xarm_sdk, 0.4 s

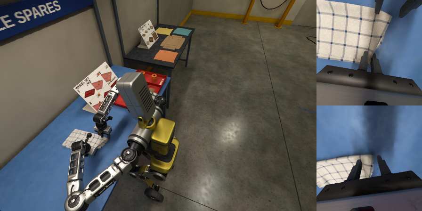R 353 96 43, 3 7 -100, -99 -12 -4, 45. L 373 211 23, 8 -32 -94, -100 -2 -8, 11. Base. Camera -219 475 1005, 25 -63 -74, -93 -37 0
right.set_servo_cartesian([353.3, 95.8, 42.7, -177.6, 4.0, -83.2])
right.set_gripper_position(347)
left.set_servo_cartesian([373.2, 211.4, 23.1, -175.1, -18.6, -90.4])
left.set_gripper_position(82)
base.move(0.0, 0.0, 0.0)

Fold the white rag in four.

right.set_servo_cartesian([352.3, 97.7, 40.4, -177.7, 4.2, -83.1])
left.set_servo_cartesian([373.1, 211.4, 23.6, -174.8, -19.2, -90.6])
left.set_gripper_position(43)
base.move(-0.2, 0.0, 0.0)
